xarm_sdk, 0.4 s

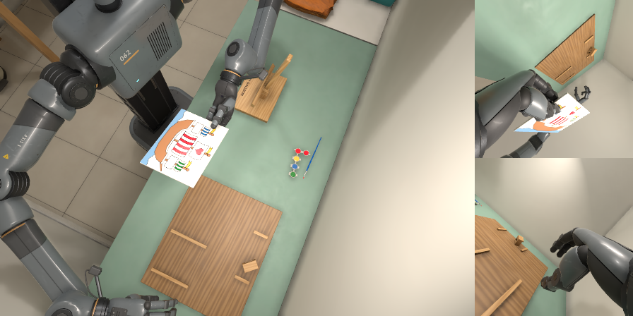R 607 -514 887, 50 29 -82, 70 42 57, 56, tips 16 10 123, 27 83 125, 6 83 125, -13 40 66. L 427 -60 986, 21 -92 34, -11 32 94, 0, tips 16 -41 123, 24 -55 124, 6 -55 124, -14 -43 57. Camera 636 -241 1654, -15 21 -97, 79 61 1
right.set_servo_cartesian([606.7, -514.4, 886.6, 145.1, 0.4, 120.5])
right.set_gripper_position(498)
right.move_thumb(16.5, 9.9, 123.4)
right.move_index(26.8, 82.7, 124.6)
right.move_middle(5.6, 82.7, 124.9)
right.move_ring(-13.1, 40.1, 66.5)
left.set_servo_cartesian([427.1, -59.6, 985.9, 70.3, -2.0, 13.5])
left.set_gripper_position(0)
left.move_thumb(16.4, -41.0, 123.2)
left.move_index(24.2, -55.3, 124.3)
left.move_middle(5.6, -55.1, 124.4)
left.move_ring(-13.6, -42.9, 56.7)

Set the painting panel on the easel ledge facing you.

right.set_servo_cartesian([606.8, -514.5, 886.4, 145.1, 0.4, 120.4])
right.set_gripper_position(503)
right.move_thumb(16.6, 9.4, 123.4)
right.move_index(26.8, 82.9, 124.6)
right.move_middle(5.6, 82.9, 124.9)
right.move_ring(-13.3, 40.1, 66.6)
left.set_servo_cartesian([399.1, -2.5, 983.6, 63.7, -6.7, 13.1])
left.move_thumb(22.9, -74.2, 106.0)
left.move_index(23.3, -37.4, 116.2)
left.move_middle(5.6, -37.8, 114.7)
left.move_ring(-13.5, -43.0, 56.8)
